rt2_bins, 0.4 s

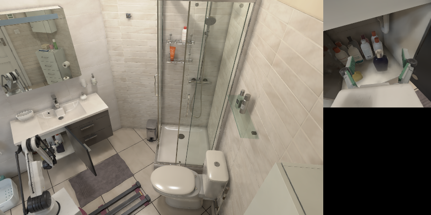R 746 -346 626, 87 -42 -26, -44 -90 0, 124. Base. Camera -1144 -116 2299, 54 -58 -62, -73 -69 1

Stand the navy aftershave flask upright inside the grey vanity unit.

0 128 128 128 128 128 128 4 128 128 128
